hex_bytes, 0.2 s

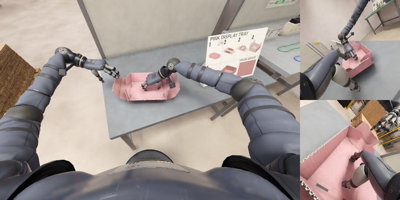R 13 537 441, -2 99 16, -100 -1 -9, 72, tips 14 3 125, 21 88 125, 6 93 125, -10 41 64, -21 40 58. L -232 432 431, 42 91 -1, -91 42 4, 96, tips 15 10 124, 23 -101 126, 6 -103 125, -10 -40 66, -21 -39 60. Base. Camera 554, 0 84 55, 100 0 0

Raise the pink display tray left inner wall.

8008008008008008003228008008008008008008008008008008008008008008007FE8EC7A87867CE76F11B7FF7A38167FD8038057FF81180C800800800800800800800800800
